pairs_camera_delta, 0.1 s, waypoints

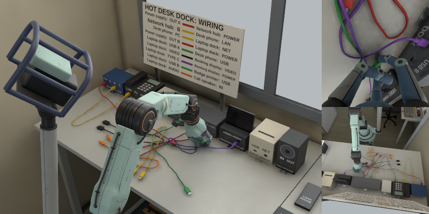R 170 154 1771, 28 67 68, 74 -61 28, 29, tips 0 28 102, 9 11 145, -18 17 149. Base. Camera 1179, -7 -81 -58

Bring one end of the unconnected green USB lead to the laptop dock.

position x=+0 y=+0 z=+0 grip=-16 thumb thumb_x=+0 thumb_y=+0 thumb_z=+1 index index_x=-9 index_y=+0 index_z=-4 middle middle_x=+13 middle_y=-3 middle_z=-4 | base forward=+0 left=+0 turn_left=+0.0
